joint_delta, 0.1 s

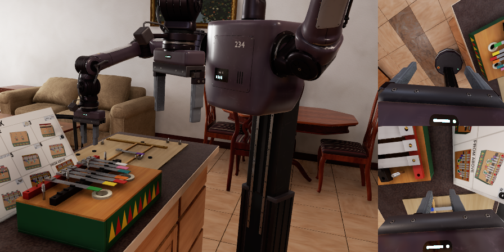R joints 103 87 -119 101 -74 -2 70, 380 -477 161, 0 1 -100, 54 -84 0, 38. L joints 144 31 -131 103 -72 40 152, 477 185 411, 0 0 -100, 0 -100 0, 110. Torso joints 916. Base. Camera 897 737 548, -62 -75 -24, -78 63 5

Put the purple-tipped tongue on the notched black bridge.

R484575504495508484422500 L500500499499500500499500 B500500500
